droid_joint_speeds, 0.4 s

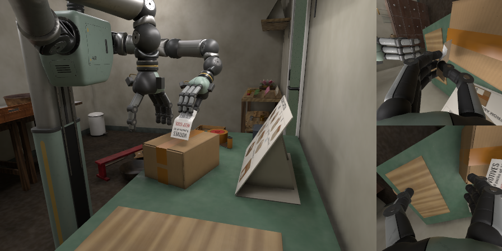R joints 127 61 -129 120 -80 12 83, 437 -356 250, -3 -5 -100, 48 87 -5, 110, tips 0 -64 145, 23 63 147, 0 63 146, -23 63 147. L joints 83 5 -88 61 -60 38 37, 526 -182 251, -37 -69 -62, 29 55 -78, 0, tips 0 6 144, 23 -4 145, 0 -8 148, -23 -4 145. Torso joints 784. Base. Camera 643 -1035 427, -13 96 -26, 99 13 -3

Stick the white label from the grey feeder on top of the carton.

[0.00, -0.01, 0.00, 0.00, 0.00, 0.00, 0.01, 0.14, 0.000, 0.000, 0.000, 0.000, 0.000, 0.000, 0.000, 0.000, 0.000, 0.000, 0.000, 0.000, -0.01, 0.02, 0.01, 0.03, 0.00, -0.02, 0.01, 1.00, 0.000, 0.000, 0.000, 0.000, 0.003, 0.000, 0.000, 0.004, -0.001, 0.000, 0.000, 0.000, 0.000, 0.000, 0.000, 0.000]
